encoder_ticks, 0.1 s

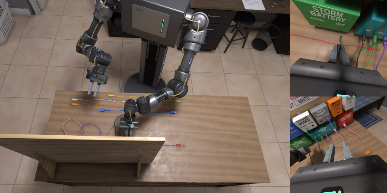R joints 29 24 -40 126 -5 -91 51, 577 -170 254, 82 0 -57, 0 -100 0, 26. L joints 45 6 -52 68 -26 -77 89, 686 99 74, 56 18 -81, 31 -95 0, 12. Torso joints 826. Base. Camera 988 237 1261, -45 -10 -89, -35 93 7
2380,2319,1596,3478,1988,1010,2624,26,2564,2120,1460,2826,1755,1173,3065,12,826,0,0,2048

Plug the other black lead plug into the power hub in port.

2381,2315,1600,3480,1991,1005,2617,26,2578,2105,1455,2767,1773,1201,3064,0,826,0,0,2048
